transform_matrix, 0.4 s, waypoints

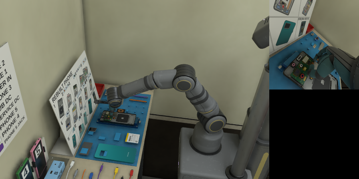R 524 -74 33, 13 3 -99, -2 -100 -3, 7, tips 14 25 90, 15 53 92, 6 36 61. Base. Camera 265 979 928, 12 -81 -57, -99 -16 3
matrix: 0.992 -0.015 0.126 0.524 -0.019 -0.999 0.026 -0.074 0.126 -0.028 -0.992 0.033; gripper: 0.007; thumb: 0.014 0.025 0.090; index: 0.015 0.053 0.092; middle: 0.006 0.036 0.061
base: 0.000 0.000 0.000

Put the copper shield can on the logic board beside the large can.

matrix: 0.993 0.001 0.121 0.533 -0.017 -0.990 0.143 -0.057 0.120 -0.144 -0.982 0.041; gripper: 0.006; middle: 0.006 0.037 0.062
